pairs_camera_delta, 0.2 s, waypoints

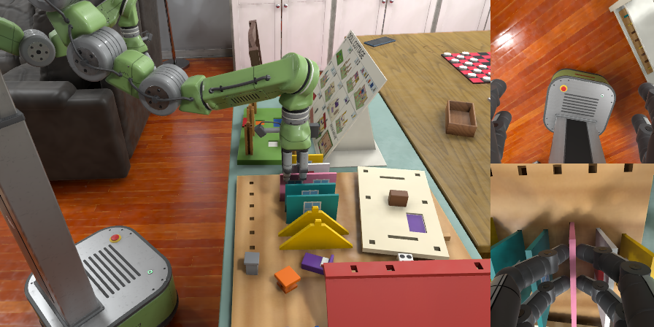R 117 25 972, 5 82 57, 1 -57 82, 4, tips 18 -9 147, 18 11 147, -18 10 147, -18 -9 147. L -381 -312 1445, 4 82 57, 82 30 -49, 126, tips 18 74 147, 18 -74 147, -18 -74 147, -18 74 147. Base. Camera 679, -4 -82 -57

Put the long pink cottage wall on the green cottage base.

R: position x=-1 y=-1 z=-2 rotation rx=+0.5 ry=-0.2 rz=+0.2 grip=-3 thumb thumb_x=+0 thumb_y=+21 thumb_z=-10 index index_x=+0 index_y=-27 index_z=-14 middle middle_x=+0 middle_y=-27 middle_z=-14 ring ring_x=+0 ring_y=+24 ring_z=-14 | L: position x=+0 y=+0 z=+0 rotation rx=+0.0 ry=+0.2 rz=+0.5 | base forward=+0 left=+0 turn_left=+0.0
